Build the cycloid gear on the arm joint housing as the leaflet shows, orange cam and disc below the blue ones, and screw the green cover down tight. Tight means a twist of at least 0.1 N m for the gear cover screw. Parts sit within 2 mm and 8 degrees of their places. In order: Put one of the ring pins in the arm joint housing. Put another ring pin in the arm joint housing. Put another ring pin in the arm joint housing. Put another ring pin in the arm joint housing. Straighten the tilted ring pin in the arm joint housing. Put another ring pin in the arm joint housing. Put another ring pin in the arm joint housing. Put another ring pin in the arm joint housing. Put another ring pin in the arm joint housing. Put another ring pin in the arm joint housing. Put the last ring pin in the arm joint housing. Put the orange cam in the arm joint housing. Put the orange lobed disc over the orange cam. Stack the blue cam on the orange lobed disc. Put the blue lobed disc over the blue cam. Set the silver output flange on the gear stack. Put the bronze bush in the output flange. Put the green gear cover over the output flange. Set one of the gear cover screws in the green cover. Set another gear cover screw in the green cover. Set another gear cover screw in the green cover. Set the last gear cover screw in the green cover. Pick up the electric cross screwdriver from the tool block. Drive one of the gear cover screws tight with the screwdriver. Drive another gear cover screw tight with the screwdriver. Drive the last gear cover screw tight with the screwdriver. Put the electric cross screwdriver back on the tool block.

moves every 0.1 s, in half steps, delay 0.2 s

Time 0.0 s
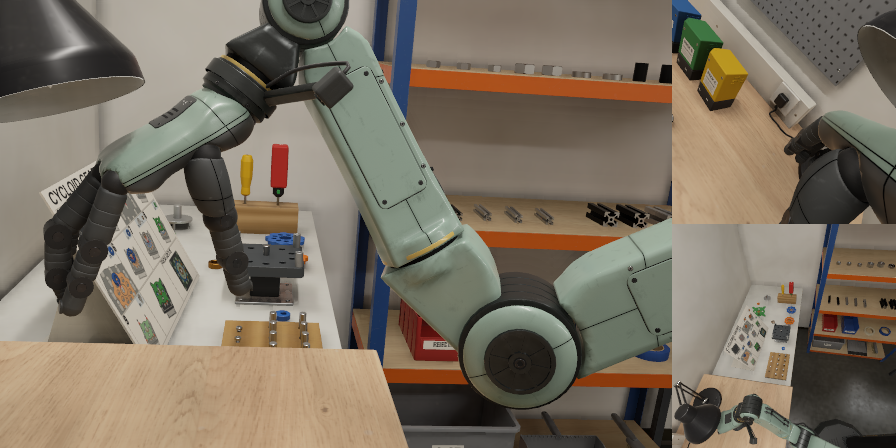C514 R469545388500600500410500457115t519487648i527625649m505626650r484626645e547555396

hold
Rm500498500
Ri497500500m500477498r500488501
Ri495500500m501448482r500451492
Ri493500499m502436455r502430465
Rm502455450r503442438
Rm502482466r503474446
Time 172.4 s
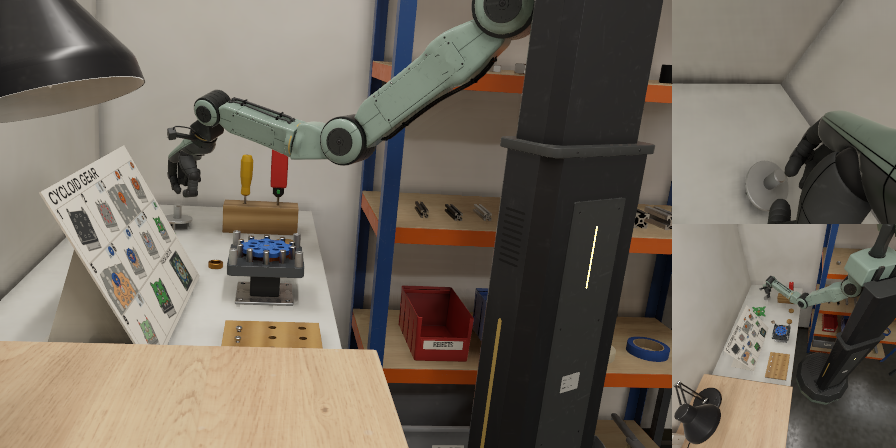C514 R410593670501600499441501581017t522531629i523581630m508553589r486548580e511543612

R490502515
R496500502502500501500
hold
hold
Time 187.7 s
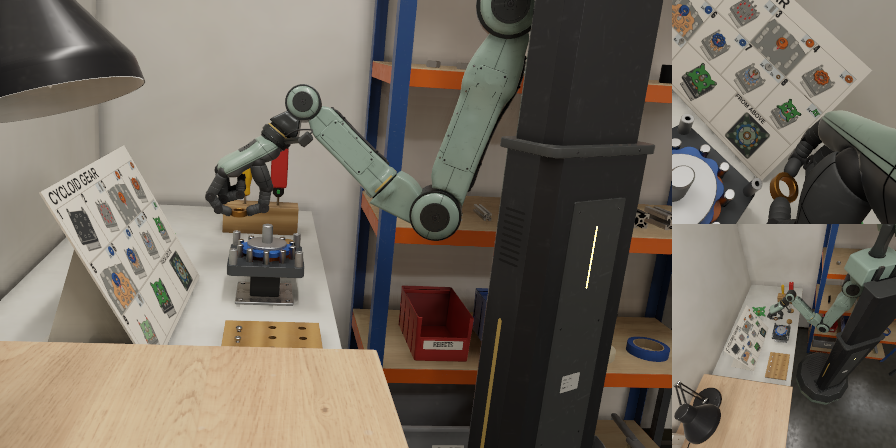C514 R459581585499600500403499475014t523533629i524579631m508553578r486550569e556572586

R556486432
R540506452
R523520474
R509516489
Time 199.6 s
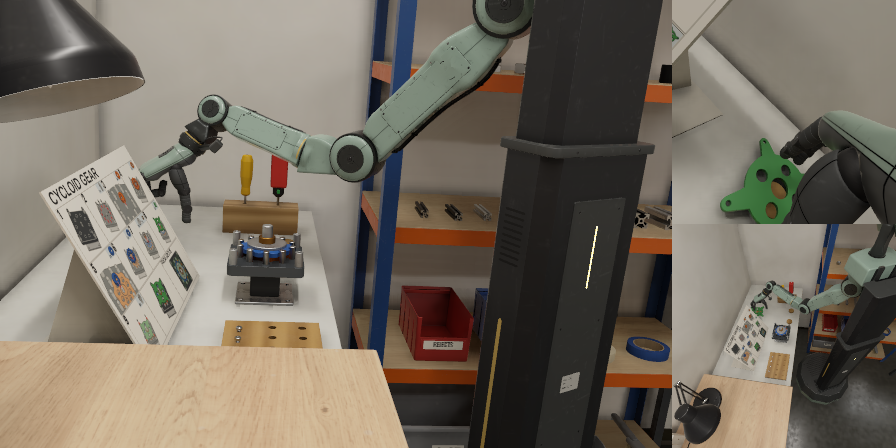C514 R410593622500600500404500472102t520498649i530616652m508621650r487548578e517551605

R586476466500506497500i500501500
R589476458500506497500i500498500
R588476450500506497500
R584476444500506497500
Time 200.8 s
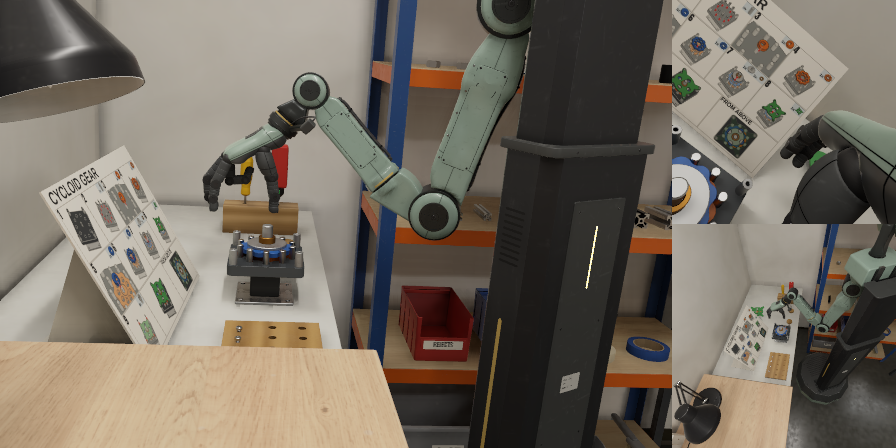C514 R461575587499600501401499487100t520497649i530616650m508616650r486548580e557572585

R540504440
R529514457497500498500
R514522476
R506522489
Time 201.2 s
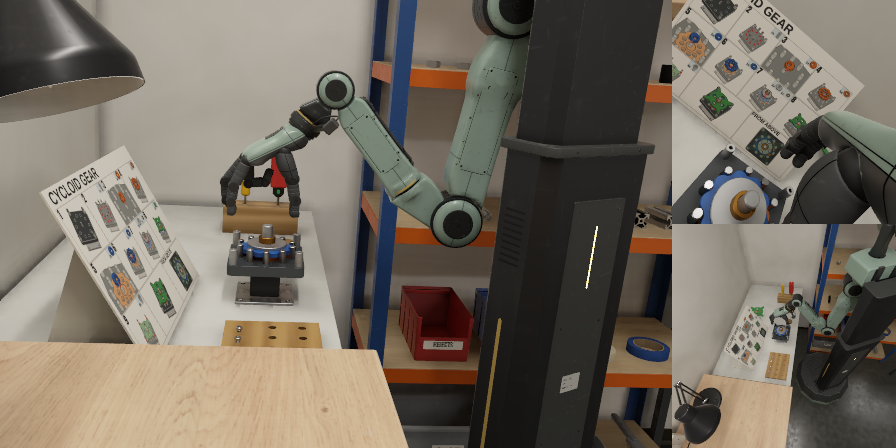C514 R472573571499600501401499490100t520497649i530616650m508616650r486548580e565574581

R502512497500500500500
hold
hold
hold
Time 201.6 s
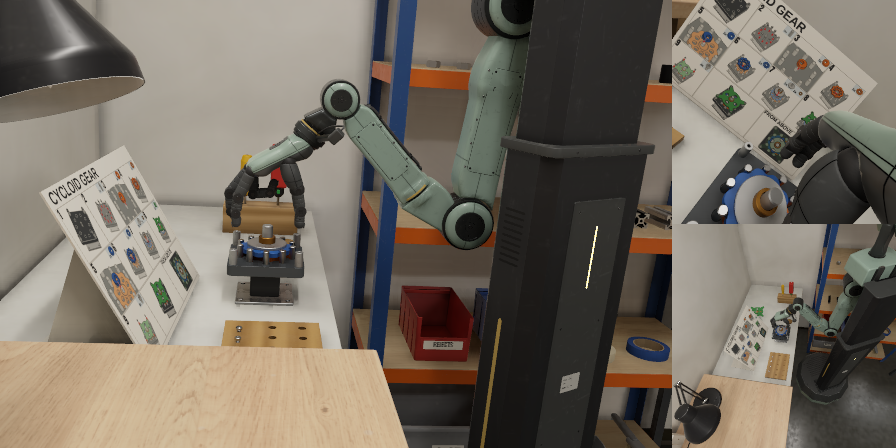C514 R474577567500600500400500490100t520497649i530616650m508616650r486548580e570574581

R489504514t500496500i500503500m500504500
R474508533t500493499i500503501m500507500
R456514552500498500500t500491498i500505500m500509500
R444520565500496500500t500494499
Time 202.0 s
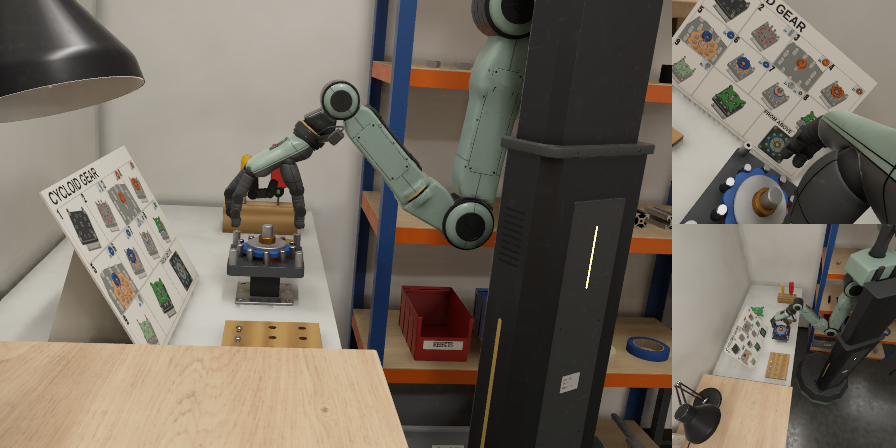C514 R473577569500600500401500490102t520495649i530617650m508616650r486548580e569574581

R436522572500496500500i500506499
R432522571500494500500
R430522570502494501500
R427520567502494501500
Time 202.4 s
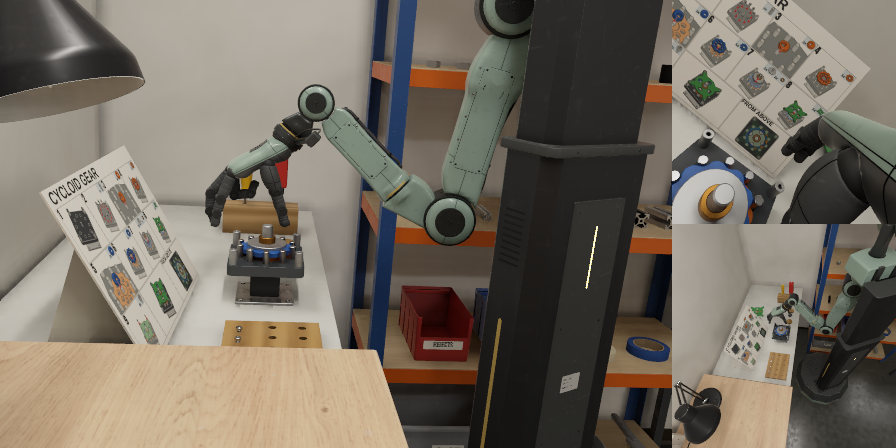C514 R462581582501600499401500487115t520487647i531623650m508625650r486548580e561573584

R424522565500494503500
R422522561500494503500
R420522557502494501500
R418522555502494501500
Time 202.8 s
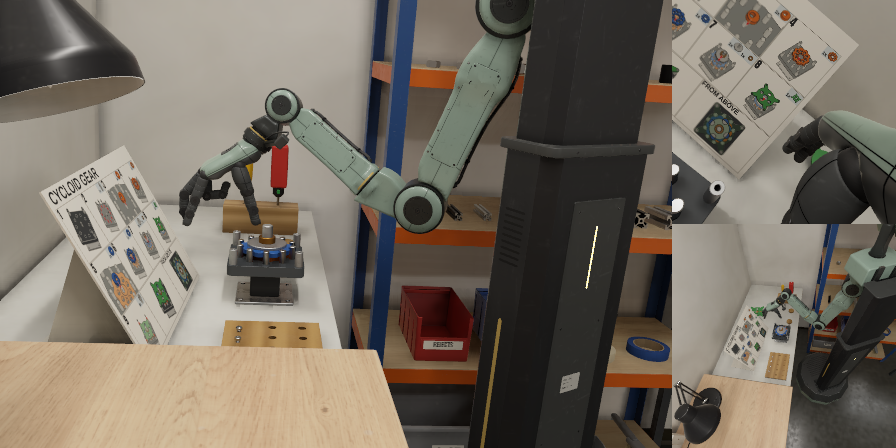C514 R445586597501600499402501482115t520487647i531626649m508625650r486548580e547570590

R416522551500494503500
R415522547502494504500
R415520543502494504500
R419518538500496503500
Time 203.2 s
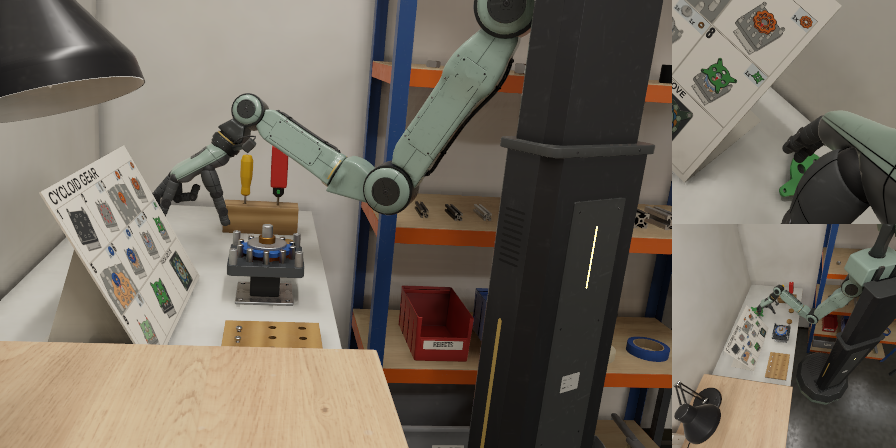C514 R427591610501600499403501477115t520487647i531626649m508625650r486548580e532562597

R427516532500496503500
R432516528
R436514523503498502500
R445512518
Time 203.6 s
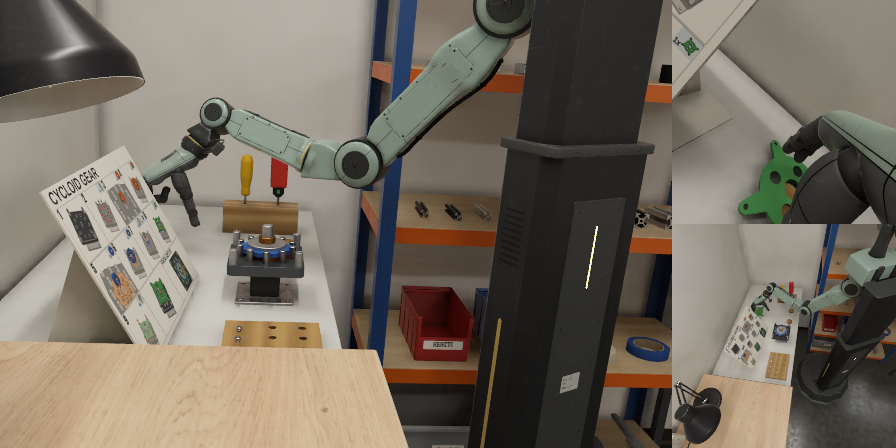C514 R410596619501600499404501473115t520487647i531626649m508625650r486548580e517551604

R457508512
R475504506500500503500
hold
hold
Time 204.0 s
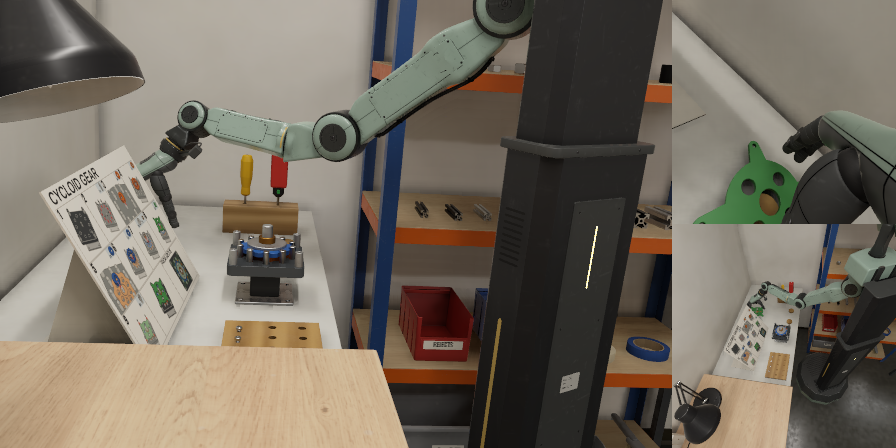C514 R397599624501600500404501472115t520487647i531626649m508625650r486548580e505539608

hold
hold
hold
hold
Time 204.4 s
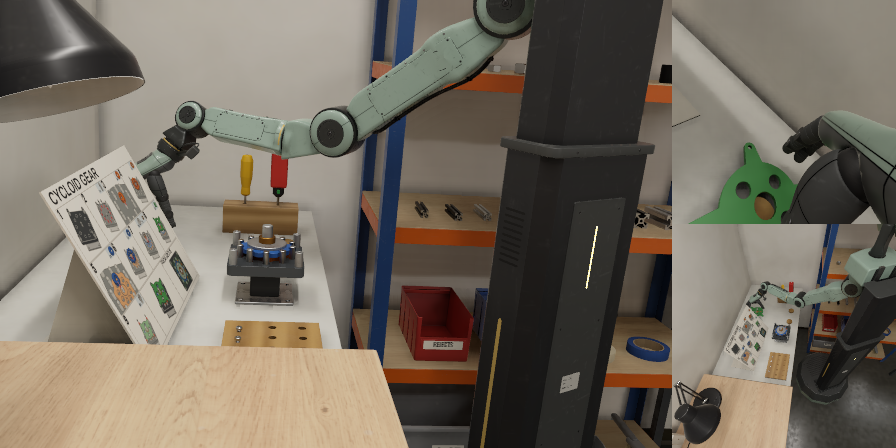C514 R396599624500600500404500472115t520487647i531626649m508625650r486548580e505538608

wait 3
Rt500502500i498502499m498502500
Rt499496498i498509496m497508499
Rt499495498m498508499
Ri499505498
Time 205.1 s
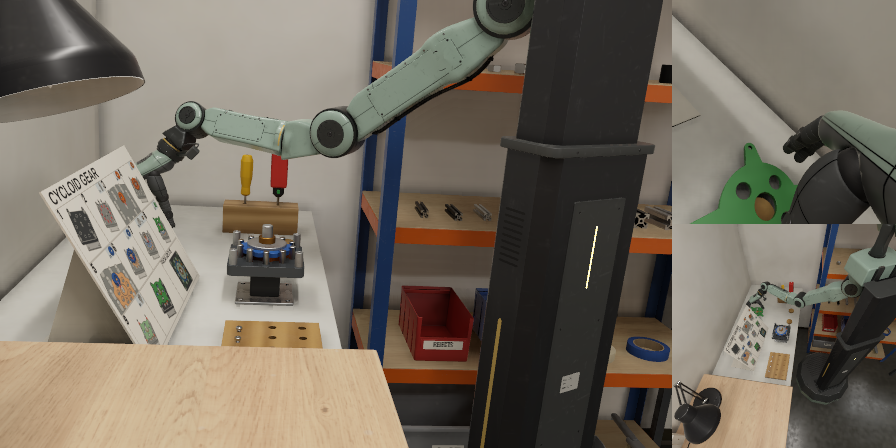C514 R396599624500600500404500472115t520488648i529627648m507627650r486548580e505539608

Rt500498500
Rm500501500
hold
hold
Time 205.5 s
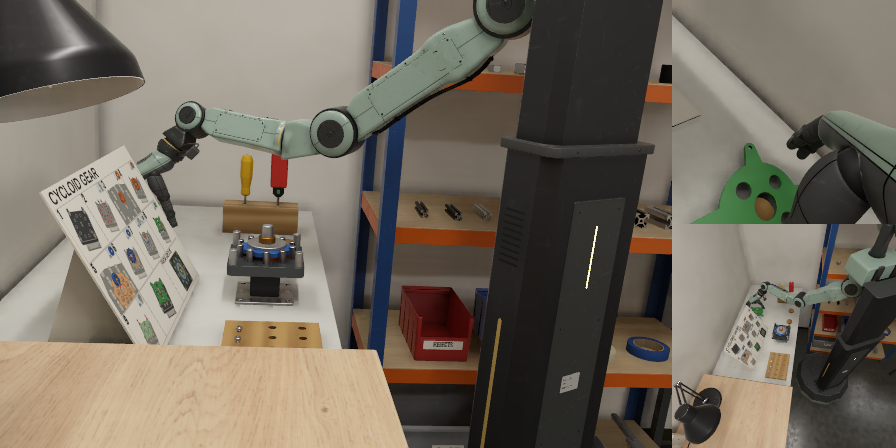C514 R396599624500600500404500472115t519482646i528634646m505634649r486548580e505539608

hold
hold
R499520502
R499540504
R499544504
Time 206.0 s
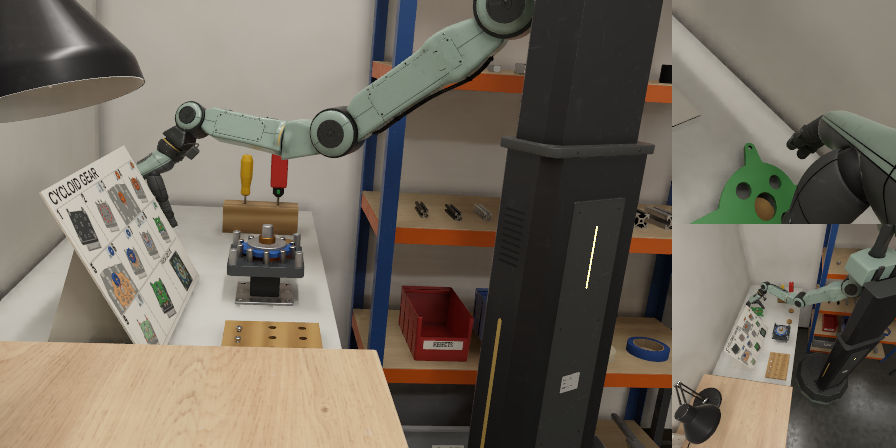C514 R396599624500600500404500472115t519482646i528634646m505634649r486548580e505539608

R500540503
R502532501
R500524500
R500514500
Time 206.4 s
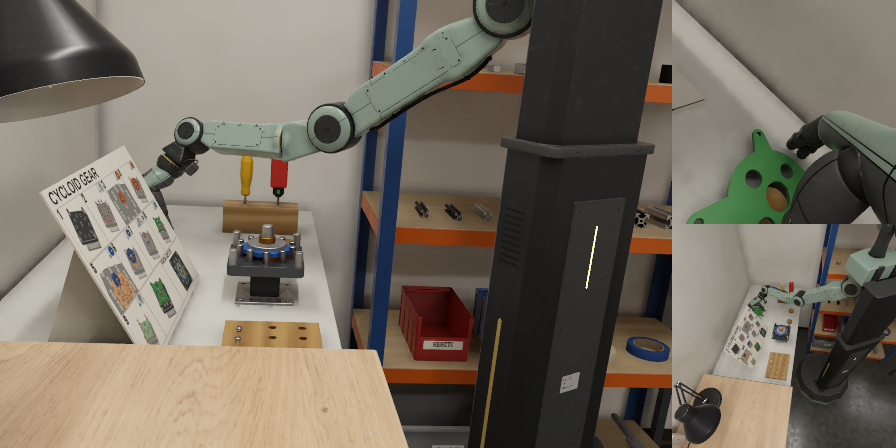C514 R396609624501600500404500472115t519482646i528634646m505634649r486548580e503536609

hold
hold
Rt500506502i503487504m503490501
R498502499t500509503i503484504m503486501
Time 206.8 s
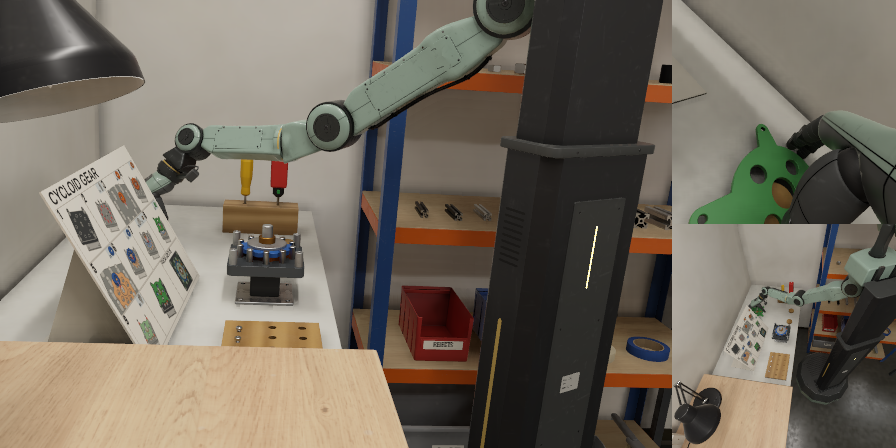C514 R396611624500600500404500472115t519482646i528634646m505634649r486548580e503536609

Rt500507502i502487503m502484501
R500502500t501504501i500496501m500497501
Rt501508502i499495502r500500497
Rt501509503i499494502r500500496
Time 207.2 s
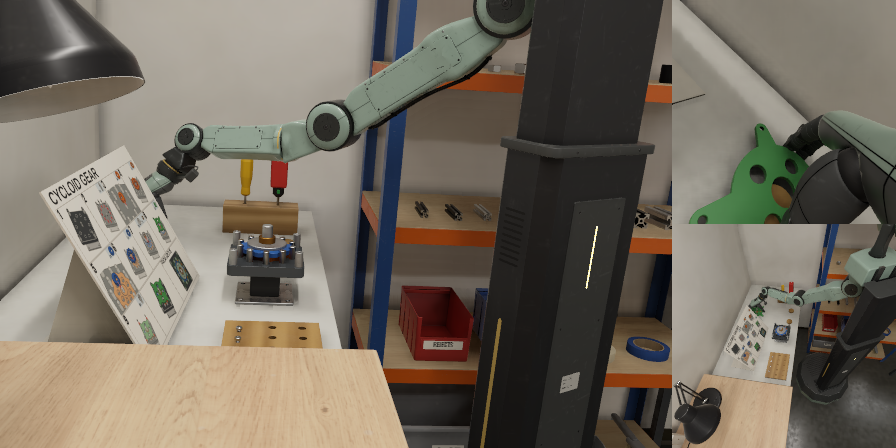C514 R396611624499600500404499472115t519486647i531623649m508622649r486548580e503535609

hold
Rt500507502i499494502r500500496
hold
Rr500500497
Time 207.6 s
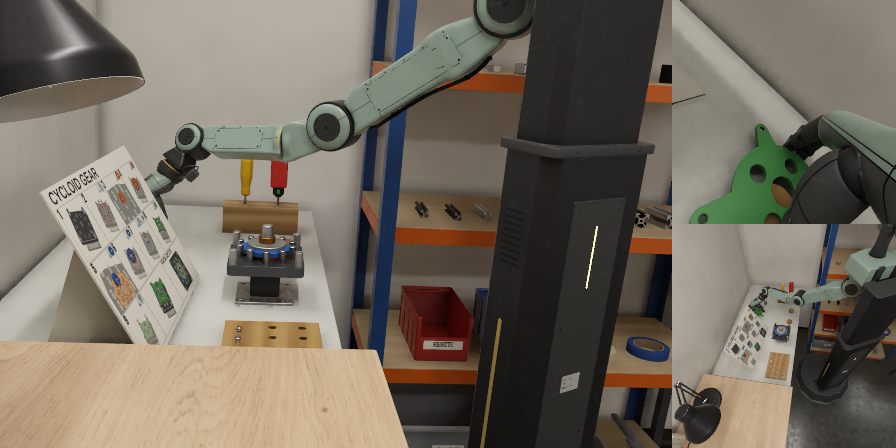C514 R396611624499600500404499472115t520487647i531624649m508623650r486548576e503536609

Rr500501497
hold
R501500498
R501498498t501506502r500501498
